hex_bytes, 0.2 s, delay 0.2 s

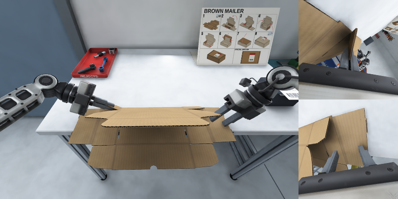R 254 390 282, -47 88 0, 88 47 1, 55. L -145 369 331, 89 46 -1, 37 -69 62, 2. Base. Head 0 45. Camera 1220, 0 71 70, 100 0 0

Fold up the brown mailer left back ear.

8008008008008008007E68007FB8047F8815827FF2800800800800800
